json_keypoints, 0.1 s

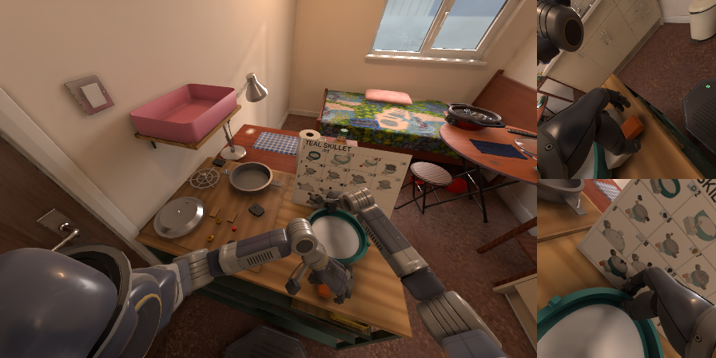R 619 -89 54, 0 0 -100, 97 23 0, 2, tips 14 44 122, 26 59 127, 6 61 127, -10 43 56, -22 42 51. L 314 -91 59, 4 2 -100, 22 98 3, 66, tips 14 -5 124, 25 -86 127, 5 -86 126, -10 -41 63, -22 -40 57. Base. Camera 111 24 675, 69 21 -69, 30 -96 0
{"right": {"points": [618.3, -88.4, 174.1, 608.3, -91.2, 54.1, 629.2, -86.2, 54.2], "thumb": [14.5, 43.5, 122.3], "index": [26.4, 59.4, 126.8], "middle": [5.6, 60.7, 126.6], "ring": [-10.1, 43.4, 55.8], "little": [-22.0, 41.9, 51.0]}, "left": {"points": [308.8, -93.3, 179.2, 323.4, -49.0, 60.6, 304.7, -133.0, 58.2], "thumb": [14.2, -5.2, 123.9], "index": [25.3, -86.2, 126.6], "middle": [5.4, -86.4, 126.3], "ring": [-9.7, -40.9, 63.3], "little": [-21.7, -39.8, 57.4]}, "base": [0.0, 0.0, 0.000]}

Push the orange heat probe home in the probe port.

{"right": {"points": [619.3, -89.3, 172.3, 609.5, -92.2, 52.3, 628.9, -87.5, 52.3], "thumb": [18.3, 78.5, 100.4], "index": [20.9, 40.1, 119.6], "middle": [5.0, 42.0, 117.2], "ring": [-10.2, 43.7, 55.6], "little": [-21.6, 41.9, 51.1]}, "left": {"points": [325.0, -92.7, 187.9, 328.4, -49.7, 68.1, 323.9, -134.6, 67.7], "thumb": [14.4, -6.5, 123.9], "index": [25.0, -86.7, 126.7], "middle": [5.5, -86.9, 126.2], "ring": [-9.7, -40.8, 65.3], "little": [-21.5, -39.9, 58.8]}}
